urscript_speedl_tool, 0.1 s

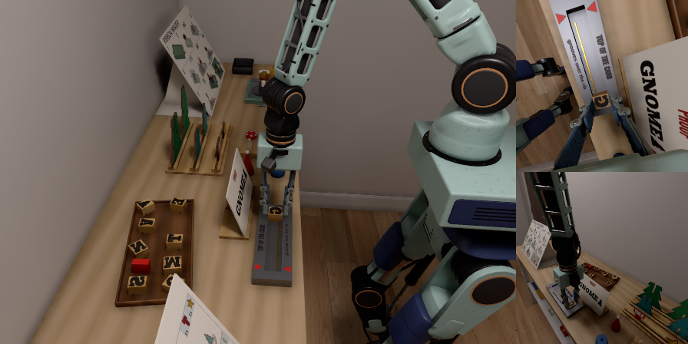R 62 644 789, 0 100 0, -100 0 7, 33. Base. Camera 1489, 2 57 82, 100 -3 0

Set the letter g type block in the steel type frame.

speedl(in_tool([0.000, 0.000, 0.000, 0.00, 0.00, 0.00]), a=5)
rq_move(255)
set_base([0.000, 0.000, 0.00])
